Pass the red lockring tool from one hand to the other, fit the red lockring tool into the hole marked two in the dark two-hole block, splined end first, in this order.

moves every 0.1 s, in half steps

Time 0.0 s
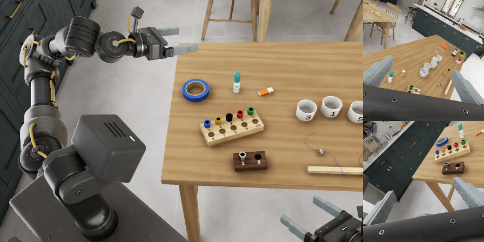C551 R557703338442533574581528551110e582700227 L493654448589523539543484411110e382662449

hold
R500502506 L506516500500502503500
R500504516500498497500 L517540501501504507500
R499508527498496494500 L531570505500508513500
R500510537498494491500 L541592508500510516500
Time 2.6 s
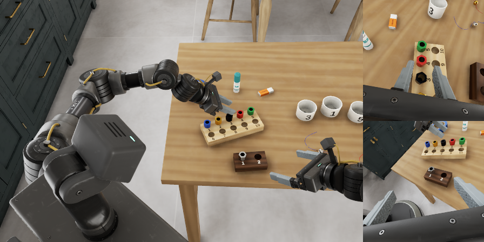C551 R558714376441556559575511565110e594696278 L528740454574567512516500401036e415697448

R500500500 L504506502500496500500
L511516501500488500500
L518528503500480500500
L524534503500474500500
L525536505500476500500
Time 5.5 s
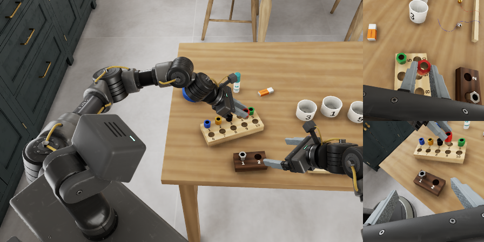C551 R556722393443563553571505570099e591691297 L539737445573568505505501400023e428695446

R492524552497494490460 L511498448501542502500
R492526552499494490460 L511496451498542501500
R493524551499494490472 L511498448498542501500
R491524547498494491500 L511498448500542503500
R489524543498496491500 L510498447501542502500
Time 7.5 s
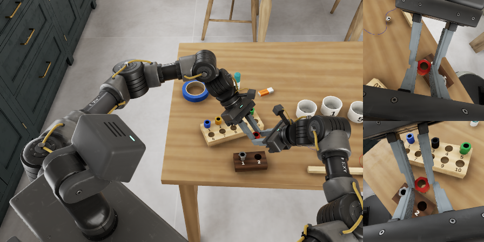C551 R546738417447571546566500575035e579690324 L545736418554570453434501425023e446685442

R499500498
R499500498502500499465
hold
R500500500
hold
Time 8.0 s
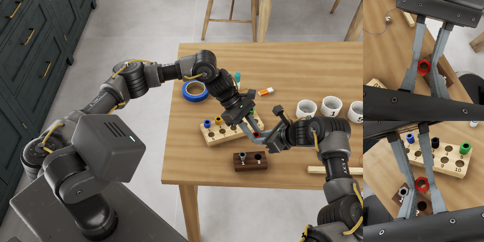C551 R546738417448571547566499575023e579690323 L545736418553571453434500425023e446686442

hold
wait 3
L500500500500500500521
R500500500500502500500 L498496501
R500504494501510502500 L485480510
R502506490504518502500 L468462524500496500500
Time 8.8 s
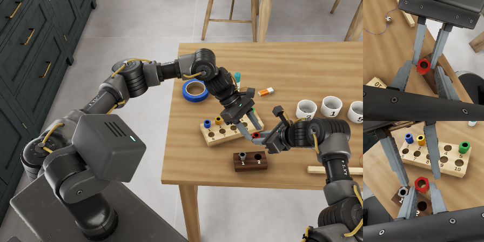C551 R547739417449571549569499572023e579691323 L543734419553571453434500425044e446685442

R503510482507528505500 L450444534500486500500
R503512476507534505500 L437438538500474500500
R504516473508540506500 L432436537500466500500
R505514475510540505500 L435442534500464500500
R505516475510540505500 L450454527500468500500
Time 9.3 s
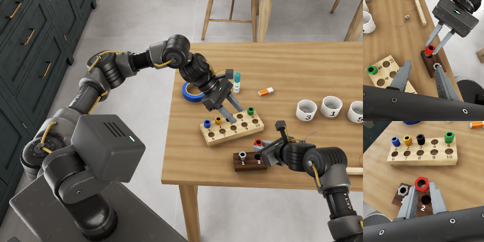C551 R547742411464566566587498549023e583704307 L529719428563571468453501412044e427681449

R506514476508538506500 L464468520500476500500
R504512480507530505500 L482484510
R504508486505522503500 L493494504
R502504493
hold
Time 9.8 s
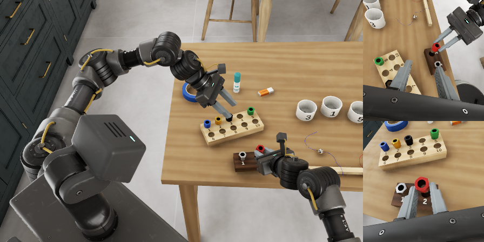C551 R549744407476562575595499531023e583712297 L525716430565571472460501408044e420680451

hold
hold
R499510498
R499522498
R499530498
R500524500
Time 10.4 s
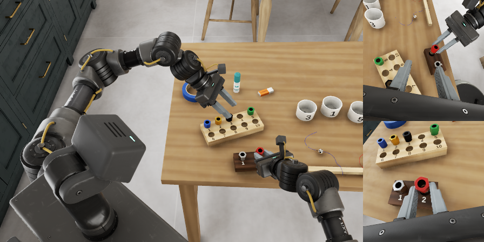C551 R548748407476562575595499531023e582714297 L525717430565571472460501408044e420680451

R500518500
R499514498
R499510498
R500508497497500500500
R500506500493500498500
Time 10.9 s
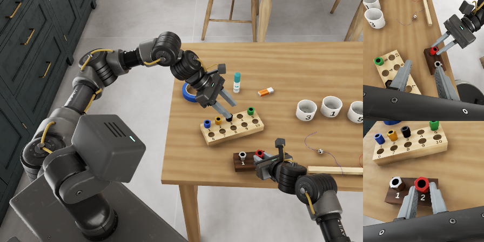C551 R548751407476563574595499531023e582716296 L525716430565571472460501408044e421680451

R498506501488500495500
R500508503482500494500
R500508503479500494500
R500510503482500494500
R498510501488500495500
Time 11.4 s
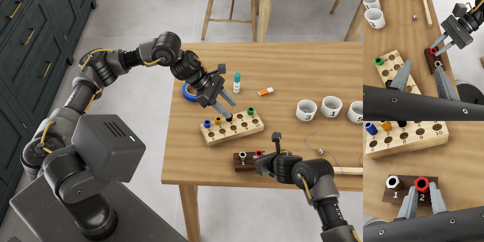C551 R548753408479573565595499531023e582711304 L525717430565571472460501408044e421680451

R498508501
R500506500496500498500
hold
hold
hold
R500504500500500500521
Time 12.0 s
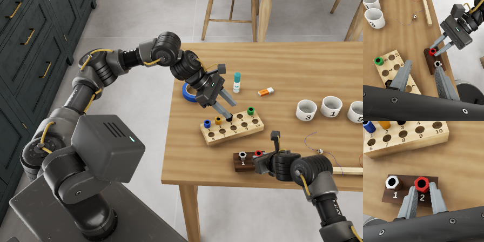C551 R548753408480575563595499531023e581709306 L525716430565571472460501408044e420680451

R500500497
R504486489
R507464478
R511440464
R514426454
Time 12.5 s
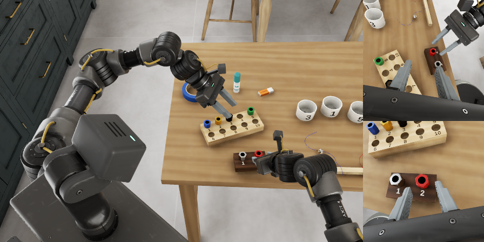C551 R549748404480575563595499531044e584706303 L525717430565571472460501408044e420680451

R515420450
R515424453
R513438463
R509456474
R504478486
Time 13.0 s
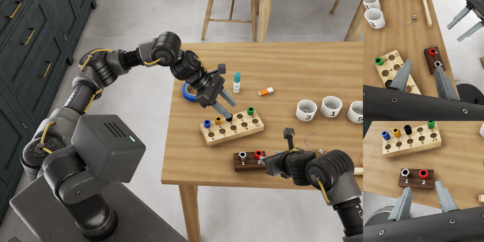C551 R553732394480574564595499531044e590697297 L525716430565571472460501408044e420680451

hold
hold
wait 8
R500498500
hold
hold
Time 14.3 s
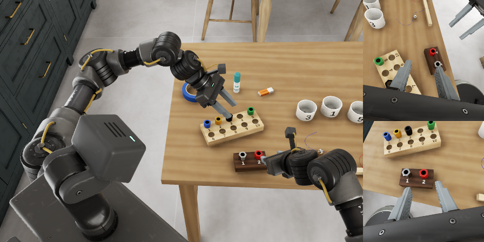C551 R553731394480575563595499531044e590696297 L525716430565571472460501408044e421680451

hold
hold
hold
hold
hold
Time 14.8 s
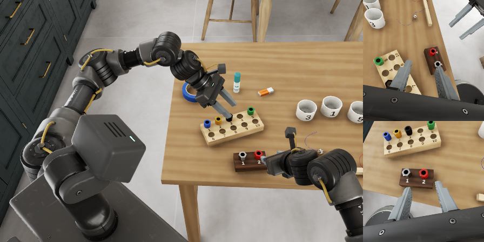C551 R553731394480575563595499531044e590696297 L525716430565571472460501408044e421680451

done
